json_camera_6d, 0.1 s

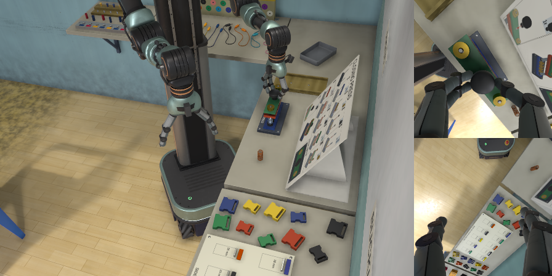R -52 -9 1166, 7 73 68, 95 -26 18, 126, tips 0 -75 146, 12 74 147, -12 74 147. L 259 -174 1590, 7 73 68, 55 54 -63, 38, tips 0 29 145, 12 -25 146, -12 -27 147. Base. Camera 1102, -8 -73 -68
{"right": {"position": [-0.052, -0.009, 1.166], "rotation": [-0.313, -0.630, 0.711, 0.947, -0.265, 0.182], "gripper": 0.126, "thumb": [0.000, -0.075, 0.146], "index": [0.012, 0.074, 0.147], "middle": [-0.012, 0.074, 0.147]}, "left": {"position": [0.259, -0.174, 1.590], "rotation": [0.830, -0.424, 0.362, 0.553, 0.540, -0.635], "gripper": 0.038, "thumb": [0.000, 0.029, 0.145], "index": [0.012, -0.025, 0.146], "middle": [-0.012, -0.027, 0.147]}, "base": [0.000, 0.000, 0.000]}

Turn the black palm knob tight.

{"right": {"position": [-0.052, -0.009, 1.166], "rotation": [-0.312, -0.630, 0.711, 0.947, -0.264, 0.182], "gripper": 0.126, "thumb": [0.000, -0.075, 0.146], "index": [0.012, 0.074, 0.147], "middle": [-0.012, 0.074, 0.147]}, "left": {"position": [0.258, -0.174, 1.591], "rotation": [0.539, -0.603, 0.588, 0.839, 0.322, -0.439], "gripper": 0.045, "thumb": [0.000, 0.033, 0.145], "index": [0.012, -0.031, 0.146], "middle": [-0.012, -0.032, 0.147]}, "base": [0.000, 0.000, 0.000]}
